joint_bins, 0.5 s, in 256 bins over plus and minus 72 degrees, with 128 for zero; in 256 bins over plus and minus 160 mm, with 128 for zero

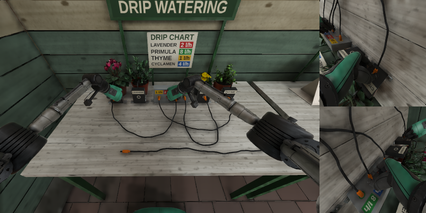R joints 64 21 -62 59 62 -53 -80, 675 -103 62, 61 -26 -75, -3 94 -35, 1, tips 17 36 124, 17 60 125, 7 45 63, -10 43 56, -22 42 51. L joints 58 31 -47 58 62 -62 -100, 674 275 63, 60 35 -72, 5 88 47, 2, tips 16 -34 124, 16 -58 126, 7 -44 66, -10 -42 59, -22 -41 53. Torso joints 318. Base. Head 0 40. Camera 108 0 538, 72 0 -69, -1 -100 0

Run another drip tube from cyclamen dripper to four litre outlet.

129 126 129 123 132 128 120 0 128 132 127 128 124 126 128 128 128 128 128 128 128 128 128 128 127 129 126 129 131 124 0 129 122 125 129 134 125 128 128 127 128 127 127 128 128 127 128 128 128 128 128 128
